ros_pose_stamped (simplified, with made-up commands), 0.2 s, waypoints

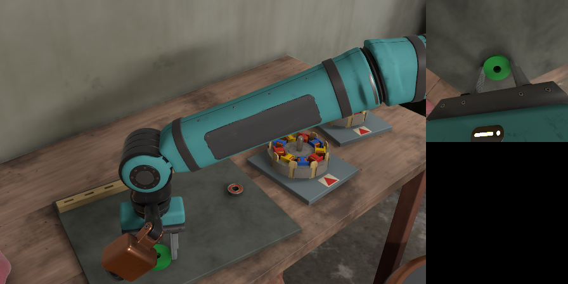R 796 -176 26, 0 0 -100, -99 10 0, 55. Camera 855 439 710, -22 -79 -57, -96 26 0
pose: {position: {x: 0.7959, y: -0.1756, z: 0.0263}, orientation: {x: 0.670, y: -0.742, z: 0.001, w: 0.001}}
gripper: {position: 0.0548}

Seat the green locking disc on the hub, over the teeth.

pose: {position: {x: 0.7951, y: -0.1760, z: 0.0290}, orientation: {x: 0.670, y: -0.742, z: 0.001, w: 0.001}}
gripper: {position: 0.0448}
